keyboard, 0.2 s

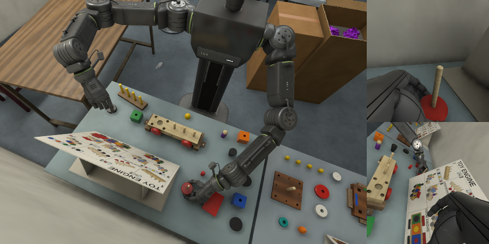R -246 594 372, 0 100 0, 61 0 -79, 38, tips 13 4 105, 12 74 105, 5 36 63, -9 34 55, -18 33 50. L 65 790 100, -66 70 27, 37 0 93, 28, tips 14 -10 104, 13 -65 105, 5 -36 59, -8 -33 53, -18 -33 48. Base. Camera 801, 5 89 46, 100 -6 0

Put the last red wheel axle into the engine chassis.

L> a1 r8 x15 thumb 0 -1 0 index 0 1 0 middle 0 0 -1 ring 0 0 -1 little 0 0 -1
